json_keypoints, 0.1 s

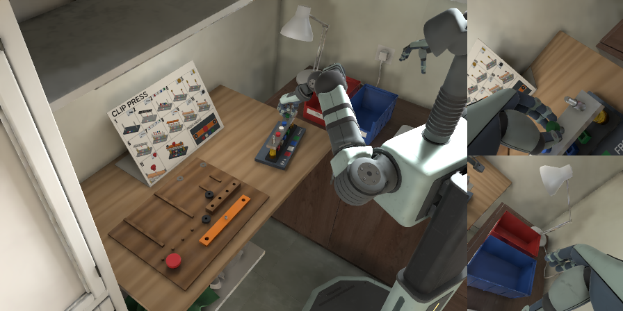R 428 -350 317, 0 0 -100, 100 0 0, 81, tips 13 -10 103, 18 89 104, 3 90 105, -11 90 102. L 608 39 121, -3 2 -100, -82 -58 1, 10, tips 12 -27 104, 20 -49 105, 5 -50 106, -8 -36 46. Base. Camera -394 822 1091, 64 -35 -69, -48 -88 0
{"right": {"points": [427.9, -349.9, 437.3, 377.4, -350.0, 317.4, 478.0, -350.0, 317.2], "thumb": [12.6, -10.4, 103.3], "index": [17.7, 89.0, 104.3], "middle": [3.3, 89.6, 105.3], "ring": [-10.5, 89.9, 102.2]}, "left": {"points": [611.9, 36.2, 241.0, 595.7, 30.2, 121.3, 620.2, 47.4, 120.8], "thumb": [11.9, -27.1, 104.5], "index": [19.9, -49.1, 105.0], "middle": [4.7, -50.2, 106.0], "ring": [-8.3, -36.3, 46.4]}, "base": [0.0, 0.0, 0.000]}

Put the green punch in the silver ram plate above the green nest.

{"right": {"points": [428.2, -350.0, 437.2, 377.5, -350.1, 317.3, 478.1, -350.1, 317.0]}, "left": {"points": [611.8, 36.2, 235.2, 599.6, 33.1, 115.4, 615.9, 44.6, 115.2], "thumb": [13.3, -42.2, 99.4], "index": [18.2, -42.6, 103.0], "middle": [4.6, -41.1, 101.9], "ring": [-8.3, -36.4, 46.3]}, "base": [0.1, -0.1, 0.000]}
